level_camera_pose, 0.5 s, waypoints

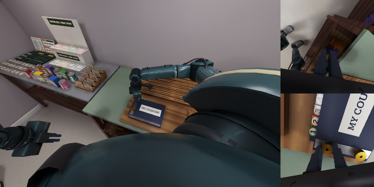R -23 528 407, 0 100 0, 13 0 -99, 24. L -378 457 133, 9 96 27, 0 -27 96, 7. Base. Head -35 49. Camera 610, 0 75 66, 100 0 0
R494632352500600500513500401024 L405614283509596527500473596007 B500500500 E500500

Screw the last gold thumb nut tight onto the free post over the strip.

R494632352500600500568500426034 L405614283509596527500473596009
